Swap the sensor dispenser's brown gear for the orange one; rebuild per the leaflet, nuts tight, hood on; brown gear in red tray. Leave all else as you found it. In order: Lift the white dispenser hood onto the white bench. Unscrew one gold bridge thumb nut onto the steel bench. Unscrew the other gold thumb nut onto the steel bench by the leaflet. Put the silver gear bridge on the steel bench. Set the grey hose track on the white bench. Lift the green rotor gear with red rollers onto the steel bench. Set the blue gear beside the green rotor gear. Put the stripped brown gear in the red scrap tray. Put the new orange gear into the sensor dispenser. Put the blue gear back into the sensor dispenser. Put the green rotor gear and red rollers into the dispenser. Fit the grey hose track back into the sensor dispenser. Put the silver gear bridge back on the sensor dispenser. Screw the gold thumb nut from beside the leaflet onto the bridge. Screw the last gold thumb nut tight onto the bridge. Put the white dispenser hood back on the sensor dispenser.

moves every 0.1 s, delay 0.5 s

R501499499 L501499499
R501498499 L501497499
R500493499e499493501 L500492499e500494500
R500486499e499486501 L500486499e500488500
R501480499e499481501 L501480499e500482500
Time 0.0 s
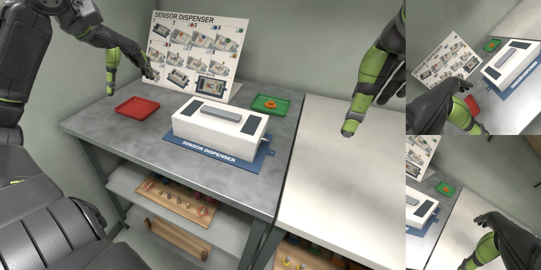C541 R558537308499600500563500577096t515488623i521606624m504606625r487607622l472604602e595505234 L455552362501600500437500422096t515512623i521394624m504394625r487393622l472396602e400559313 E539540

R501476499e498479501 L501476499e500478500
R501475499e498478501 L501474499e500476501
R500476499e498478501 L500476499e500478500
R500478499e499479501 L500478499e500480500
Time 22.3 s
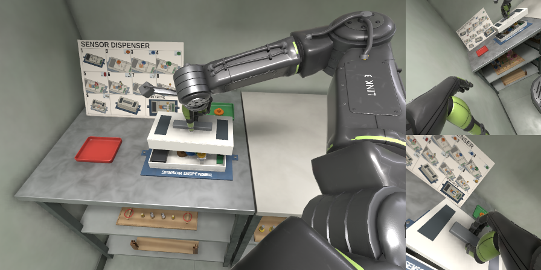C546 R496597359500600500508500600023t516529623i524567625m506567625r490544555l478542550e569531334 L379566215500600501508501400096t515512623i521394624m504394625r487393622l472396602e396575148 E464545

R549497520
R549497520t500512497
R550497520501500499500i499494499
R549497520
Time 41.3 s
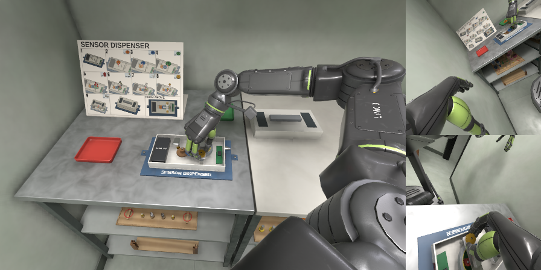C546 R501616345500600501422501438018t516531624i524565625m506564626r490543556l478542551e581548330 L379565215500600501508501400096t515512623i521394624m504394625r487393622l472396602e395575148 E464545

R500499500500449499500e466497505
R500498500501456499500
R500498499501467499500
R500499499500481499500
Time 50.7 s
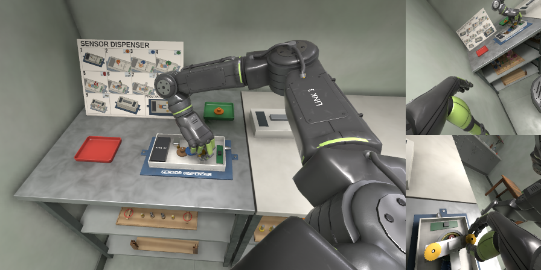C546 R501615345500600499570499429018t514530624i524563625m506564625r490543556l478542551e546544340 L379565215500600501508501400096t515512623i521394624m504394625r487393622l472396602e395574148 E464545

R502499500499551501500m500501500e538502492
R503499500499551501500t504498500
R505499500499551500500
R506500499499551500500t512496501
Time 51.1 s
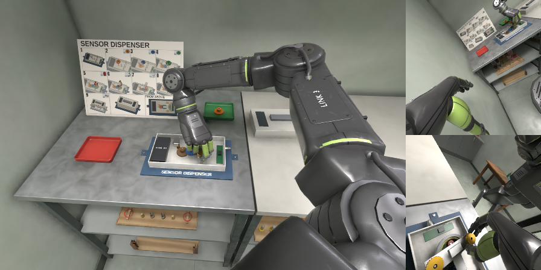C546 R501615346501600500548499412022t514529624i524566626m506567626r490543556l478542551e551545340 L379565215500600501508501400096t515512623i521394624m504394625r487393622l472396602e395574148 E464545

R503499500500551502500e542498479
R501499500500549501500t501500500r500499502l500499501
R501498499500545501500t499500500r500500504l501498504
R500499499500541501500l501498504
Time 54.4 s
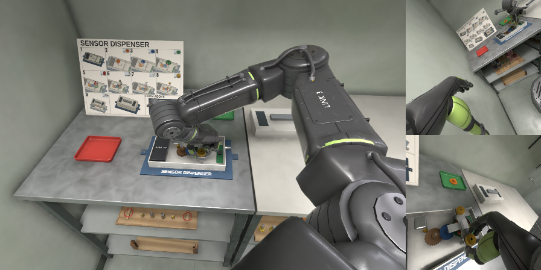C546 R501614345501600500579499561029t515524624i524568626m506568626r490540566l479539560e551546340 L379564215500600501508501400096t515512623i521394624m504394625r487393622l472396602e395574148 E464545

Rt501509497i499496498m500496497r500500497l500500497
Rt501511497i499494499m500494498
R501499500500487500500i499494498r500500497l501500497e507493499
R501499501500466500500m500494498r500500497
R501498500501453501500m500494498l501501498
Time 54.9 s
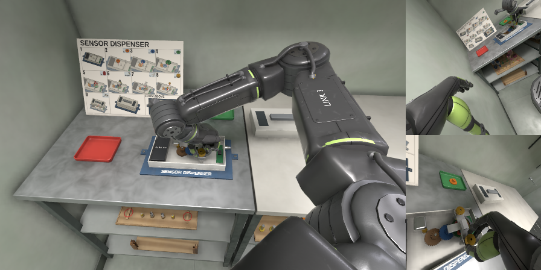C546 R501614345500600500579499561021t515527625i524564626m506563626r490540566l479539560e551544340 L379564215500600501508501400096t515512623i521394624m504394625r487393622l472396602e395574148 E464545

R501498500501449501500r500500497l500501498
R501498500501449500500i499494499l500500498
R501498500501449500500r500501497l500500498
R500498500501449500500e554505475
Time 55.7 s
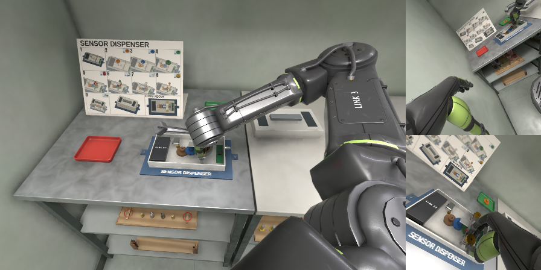C546 R501615345500600500510500600019t516529624i524563625m506562625r490540560l479540554e569543335 L379564215500600501508501400096t515512623i521394624m504394625r487393622l472396602e395574148 E464545

R501498501500465500500t499510498r500501499l500501499
R501497501500467500500
R501497501500469501500
R501498502500469501500e496504504
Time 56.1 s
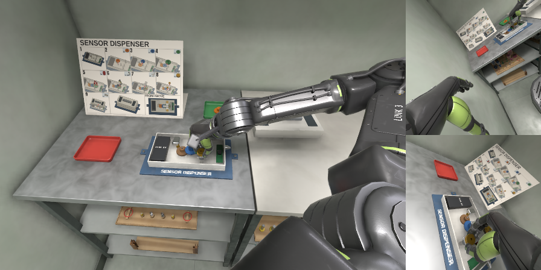C546 R501614345501600500434501575019t516529624i524563626m506562626r490541557l478541552e589545325 L379564215500600501508501400096t515512623i521394624m504394625r487393622l472396602e395574148 E464545

R500498502500468500500
R500498501500466500500
R500498501500463500500
R500498501500457499500t497509497r499501500
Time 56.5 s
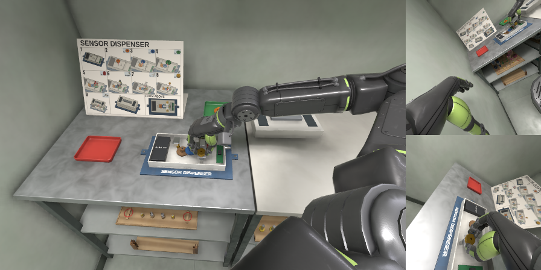C546 R501615345501600500405501532019t516530624i524564626m506563626r490542556l478542551e594546321 L379564215500600501508501400096t515512623i521394624m504394625r487393622l472396602e395574148 E464545

R500498501499452499500
R500498501499449499500
R500498501499448499500e456497521
R500498500500448499500
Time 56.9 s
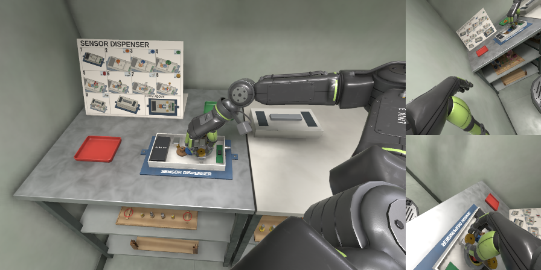C546 R501615345500600501401500489018t517530624i524564626m506563626r490542556l478542551e591547324 L379564215500600501508501400096t515512623i521394624m504394625r487393622l472396602e395574148 E464545

R500498500500449499500
R500499500500449499500e457498512
R501499500500448499500
R501499500500448498500e463496506
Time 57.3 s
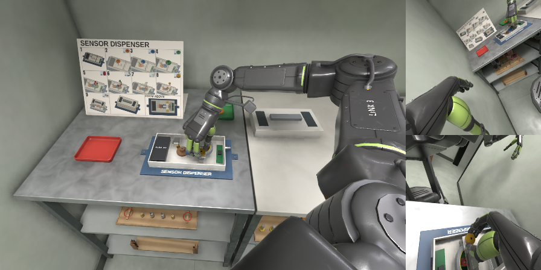C546 R501614345500600501438500422018t516531624i524565626m506563626r490543556l478542551e578547332 L379564215500600501508501400096t515512623i521394624m504394625r487393622l472396602e395574148 E464545

R500499500500453498500
R500498500500464498500
R501499500500476499500
R501499501
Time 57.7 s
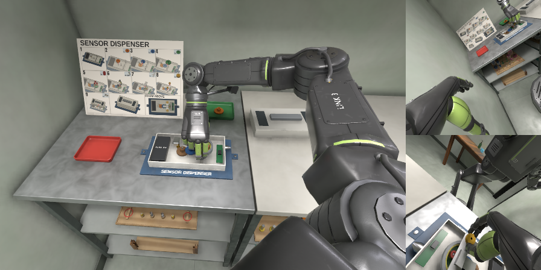C546 R501614345499600501510501400018t515530624i524564626m506564626r490543556l478542551e560546339 L379564215500600501508501400096t515512623i521394624m504394625r487393622l472396602e395574148 E464545

R501499501500497499500e495495500
Rt501508498m500492497e497497500
R500498500
hold
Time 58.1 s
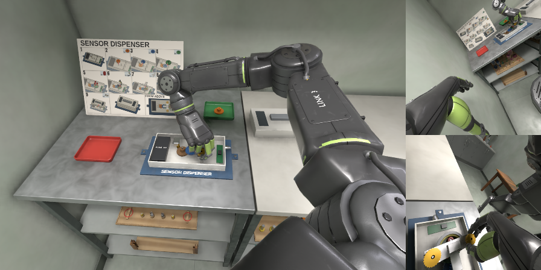C546 R501614346500600500566500425018t514530624i524564626m506564626r490543556l478542551e548545341 L379565215500600501508501400096t515512623i521394624m504394625r487393622l472396602e395574148 E464545

hold
R500499501500503500500t501505499i500496499m500496499
R500499500500509500500t500501500i500499500m500499500
R501499500500526500500t500498500i500502500m500502500
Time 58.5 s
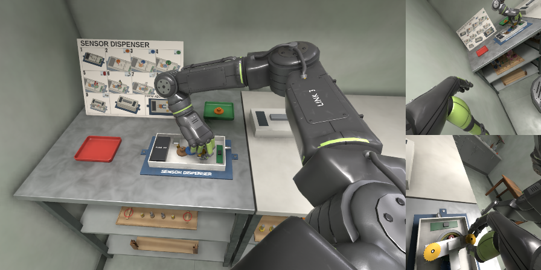C545 R501614346500600500570500429019t514530624i524563626m506563626r490543556l478542551e546544341 L379565215500600501508501400096t515512623i521394624m504394625r487393622l472396602e395574149 E464545

R501499501499543500500t500496500i499504500m500504500e521504498
R501499500499551500500t500495500i499505500m500504500
R500498500499551500500t500498500e533501494
R501498499499551501500
R502499500499551501500t504500500m500500499
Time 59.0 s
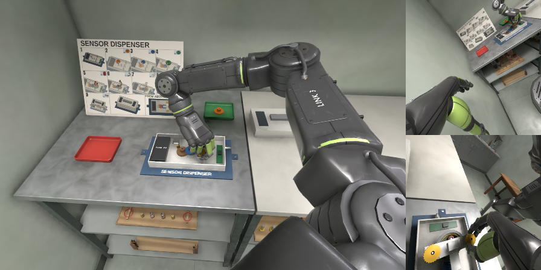C545 R501614346500600500566500425020t514529624i524564626m506564626r490543556l478542551e547545341 L379565215500600501508501400096t515512623i521394624m504394625r487393622l472396602e395574149 E464545

R504499499498551500500t507499501e543501485
R506499499498552500500t511498502e543498482
R505499499499552501500t509497501i500501500m500502500
R502498499499550501500t502499500m500501500r500499502l500499501
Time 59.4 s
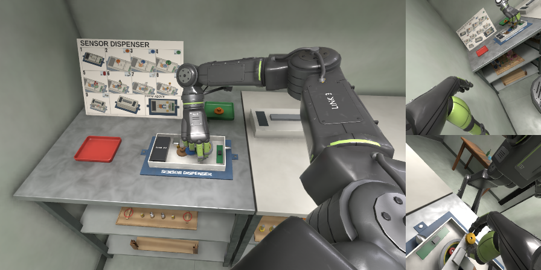C546 R500614345500600500504500400028t510526624i523569626m506569626r490543556l478542551e558546339 L379565215500600501508501400096t515512623i521394624m504394625r487393622l472396602e395574148 E464545

R500498499499546501500t499500500i500500499r500500504l501498505
R500499499500541501500t498500500r500499504l500499504
R500499499500538501500r500498506l501498504
R500499498499535501500l501498503
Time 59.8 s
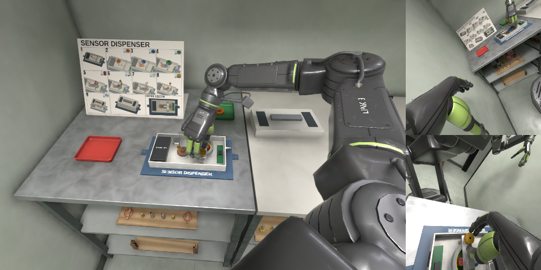C546 R501614346501600500441500419028t512526624i523569626m506569626r490543556l478542551e577546333 L379565215500600501508501400096t515512623i521394624m504394625r487393622l472396602e395574148 E464545

R500499498499533500500m500499500r500498503l501499503
R500500499499532500500r500500502
R500500500499533500500r500500502l500500501
R500500500500534500500i500499500l500500501
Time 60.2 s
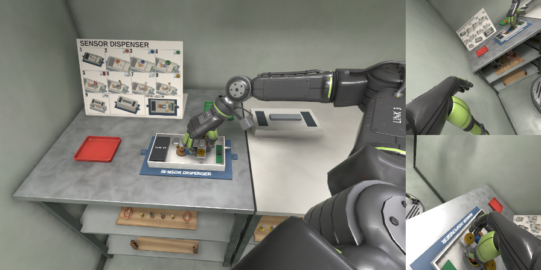C546 R501614346500600500401500486030t515525624i523570625m506570626r490542560l478540555e590547324 L379564215500600501508501400096t515512623i521394624m504394625r487393622l472396602e395574148 E464545

R500500500500536500500l500500501
R500500500500539500500e480497515
R499500501499543500500
R499500501499547500500
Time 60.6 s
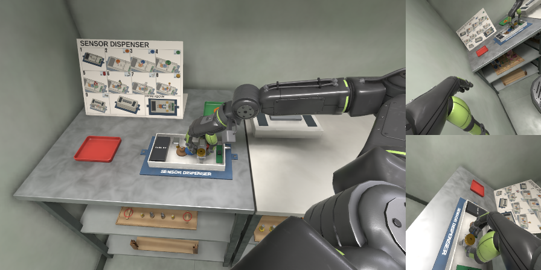C546 R501614345500600500407500536029t515525624i523570625m506569626r490540564l479539558e594548321 L379564215500600501508501400096t515512623i521394624m504394625r487393622l472396602e395574148 E464545

R500501500499550500500e451496527
R500500501500551500500
R500500501500552499500m500501500
R500500500499552499500e450501517
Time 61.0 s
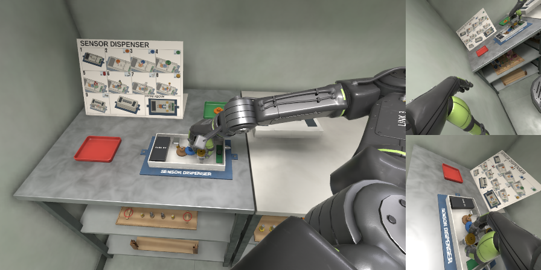C546 R501614345500600500439500579029t515525624i523569625m506569626r490540566l478539559e590548324 L379564215500600501508501400096t515512623i521394624m504394625r487393622l472396602e395574148 E464545

R501501500498549499500
R501500500498541499500e465496506
R501501499499529499500i501501500e475489503
R501499500500515499500
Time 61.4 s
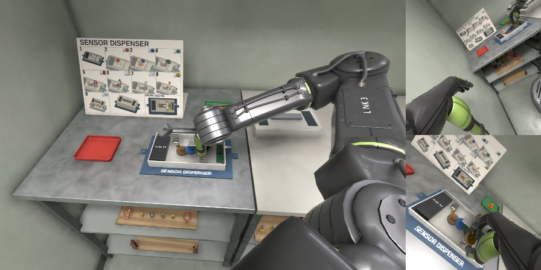C546 R501613345499600500507500600029t515525624i523569625m506568625r490540566l478539559e572546335 L379564215500600501508501400096t515512623i521394624m504394625r487393622l472396602e395573149 E464545

R501499499499505500500
hold
R502500500500500500500
hold
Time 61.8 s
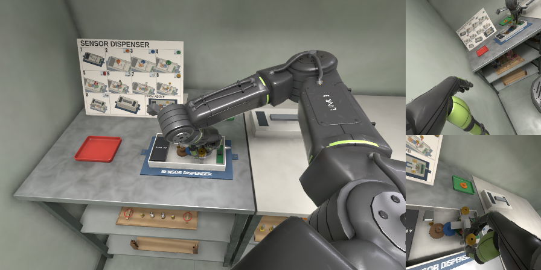C546 R501614345500600500570500572029t515525624i523568625m506569625r490540566l478539559e554547340 L379565215500600501508500400096t515512623i521394624m504394625r487393622l472396602e395574148 E464545

Rt500505500i500496500m500495500
hold
R501499501i500496500m500495500e500495500
Ri500496500m500495500e499495500
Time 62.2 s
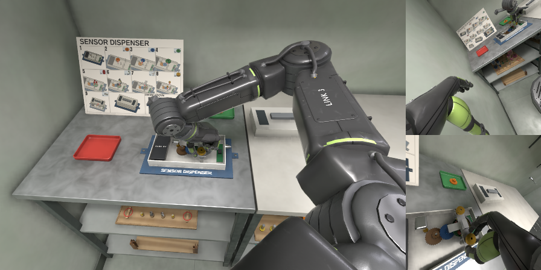C546 R500613345500600500579500561029t515525624i524569625m506569625r490540566l478539559e551544340 L379563215500600501508501400096t515512623i521394624m504394625r487393622l472396602e394573149 E464545

Rt500499500i500496500m500499500
Ri499495500
Rt501505499i499499500m500497499
Rt501510498i499498499m500495498r500500498l501501498
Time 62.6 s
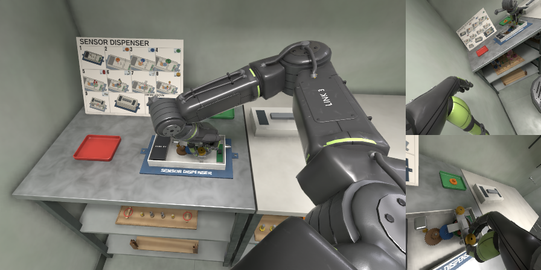C546 R501613345500600500579500561022t515528624i524566625m506565625r490540566l478539559e551544340 L379563215500600501508501400096t515512623i521394624m504394625r487393622l472396602e394573149 E464545

R500499499500497500500t501510498r500500497
R501499500500479500500i500497499m500495498l501501497e509490497
R501499501500459500500i499496499r500500497
R501499500501450500500r500500497l500500498
R501499500501448500500t501510497i499496499m499494498r500500497l500500498
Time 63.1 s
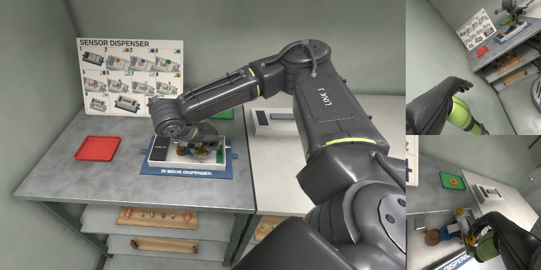C546 R501613345500600500579500561020t515528624i524563626m507563626r490540566l478539559e551543340 L379564215500600501508501400096t515512623i521394624m504394625r487393622l472396602e395573148 E464545

R501498500500449500500t500511497r500500497l500500498
R501498500500449500500t500512497i500495498m500494498r500501497l500501498
R501498501501450501500l500501498e554509473
R501498501501451501500m500494498r500501498l500501498
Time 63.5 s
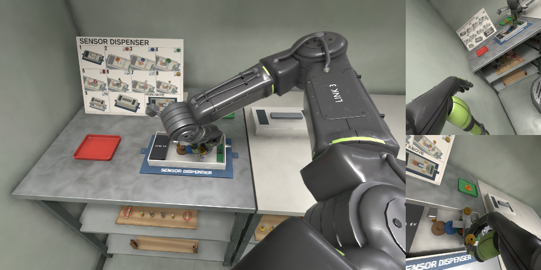C545 R501612346500600500548500588019t515529624i524563625m507563625r490540562l479540556e556539339 L379563215500600501508501400096t515512623i521394624m504394625r487393622l472396602e394573149 E464545

R501497501501456501500
R501498501500461501500
R500498501500463500500t498511497r500501499l500501499
R500498501501466501500
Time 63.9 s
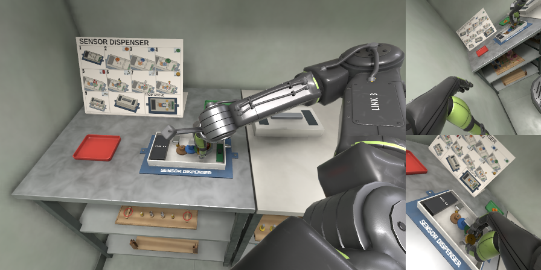C546 R500613345501600499483501599019t516529624i524563625m506563625r490540559l478540553e577542332 L379563215500600501508501400096t515512623i521394624m504394625r487393622l472396602e394573148 E464545

R500497502500468501500
R500497502500468500500
R500498502500466500500
R500498502500465500500
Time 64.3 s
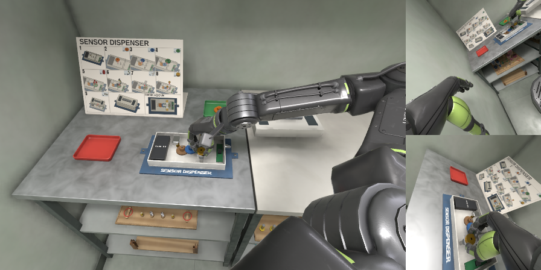C546 R501613345501600500421501561018t516530624i524564625m506563626r490541557l478541552e592546322 L379563215500600501508501400096t515512623i521394624m504394625r487393622l472396602e394573149 E464545

R500498502500464500500
R500498502500459500500
R500498501500453500500
R499498501499450499500t497509497i498493498m500492497r500501499
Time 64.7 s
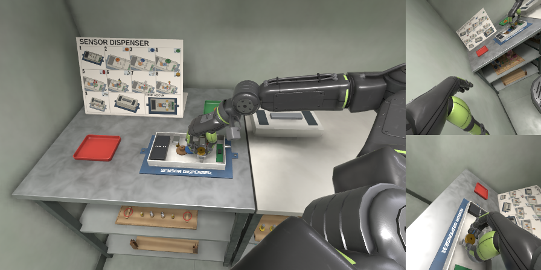C546 R501613345501600500402501521018t515530624i524564625m506563626r490542556l478542551e594546321 L379563215500600501508501400096t515512623i521394624m504394625r487393622l472396602e394573149 E464545

R499498501499449499500
R499498500500449499500
R500498500500449499500e454497517
R500499500500448499500
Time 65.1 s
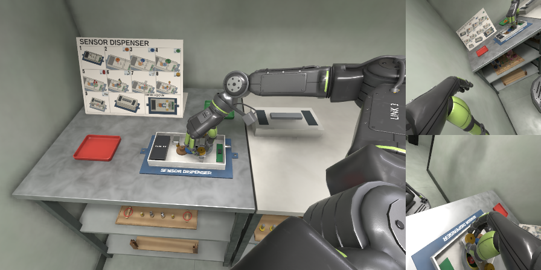C545 R501613345500600501410500457018t516531624i525565625m506564626r490542556l478542551e587545326 L379563215500600501508501400096t515512623i521394624m504394625r487393622l472396602e394573149 E464545

R500499500500448499500
R500499500500448499500e461495507
R500498500500450498500
R500498500501459498500
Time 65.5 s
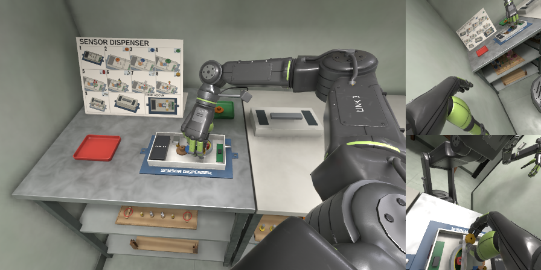C546 R501613345500600501464501407018t515531624i524564625m506564626r490543556l478542551e571546335 L379563215500600501508501400096t515512623i521394624m504394625r487393622l472396602e394573149 E464545

R500499500501471499500
R500499500500484499500
R501499500500494499500
hold
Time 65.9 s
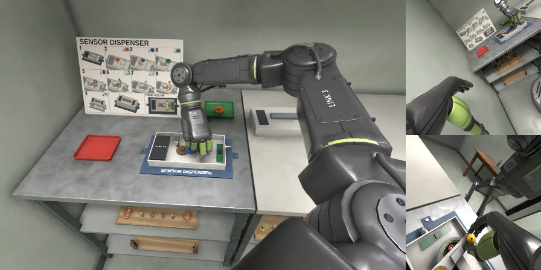C546 R501613345499600500540500408018t514530624i524564625m506564626r490543556l478542551e554545340 L379563215500600501508501400096t515512623i521394624m504394625r487393622l472396602e394573149 E464545

hold
R500499500500503500500t500508498i500496499m500494497
R500499500500509500500t500503500i500499500m500498500
R500499500500525500500t500499500i500501500m500501500e510500499
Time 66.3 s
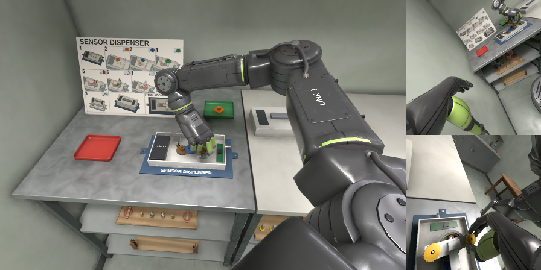C546 R501613346500600500570500428018t514530624i524564625m506564626r490543556l478542551e547544340 L379563215500600501508501400096t515512623i521394624m504394625r487393622l472396602e394573149 E464545

R500499500499542500500t500497500i499503500m500503500
R501499500499550501500t500495500i499504500m500504500e528504497
R501499500499551501500t500496500
R502498500499551500500e539501491
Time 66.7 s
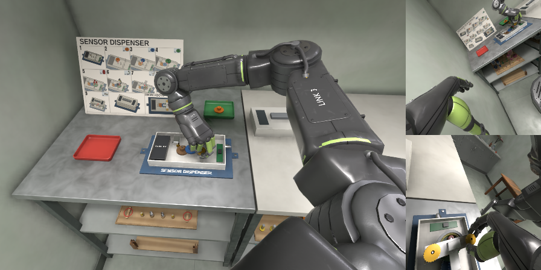C546 R501613345500600500568500427019t513530624i524563625m506564626r490543556l478542551e547544340 L379563215500600501508501400096t515512623i521394624m504394625r487393622l472396602e394573149 E464545

R502499500499550500500
R502499500500550501500i500499500
R502499500500551501500e545501481
R501499500499551501500t501499500
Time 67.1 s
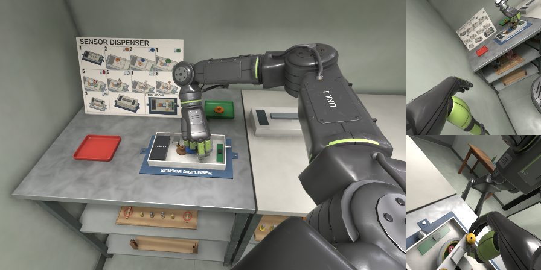C546 R501613345500600500513500401026t513526624i523568625m506568626r490543556l478542551e555545339 L379563215500600501508501400096t515512623i521394624m504394625r487393622l472396602e394573148 E464545

R501499499499550501500
R501499499500545501500
R501499499500541501500
R501499499500538501500e519498484
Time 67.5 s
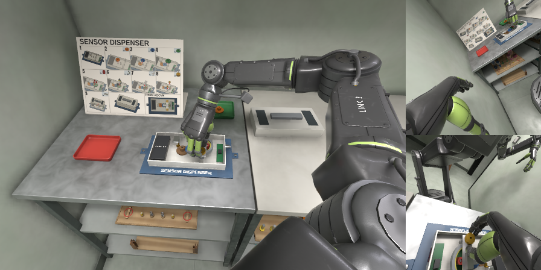C546 R501613346501600500441501419028t513525624i523568625m506569626r490543556l478542551e572546335 L379563215500600501508501400096t515512623i521394624m504394625r487393622l472396602e394573148 E464545

R500499499499536501500
R500499498499534501500
R500500498499533500500m500501499r500499504l501498503
R500500499499534500500t501500500i500501500l500499503e502505500
